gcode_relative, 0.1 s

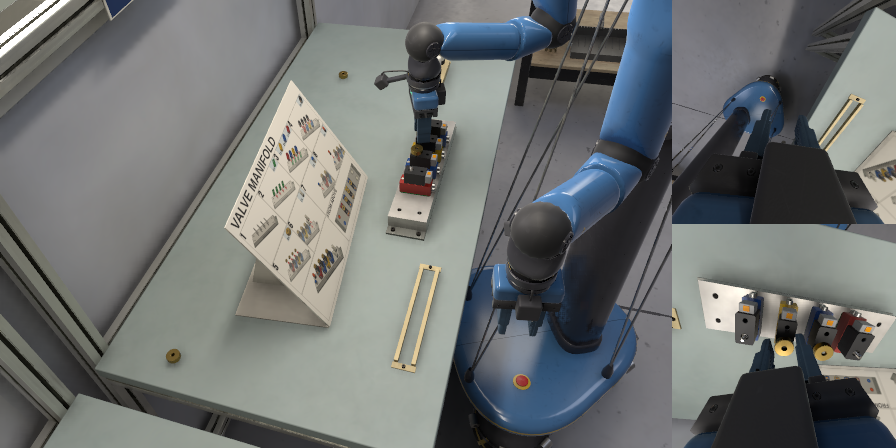R 313 -147 112, 0 0 -100, 8 100 0, 33. L 284 393 140, 0 0 -100, 97 -26 0, 36. Base. Camera 564 875 953, -2 -68 -73, -99 12 -9

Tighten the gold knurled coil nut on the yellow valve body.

T1 G91 G1 X0.0 Y0.0 Z0.0 A0.0 B0.0 C0.4 S32.8
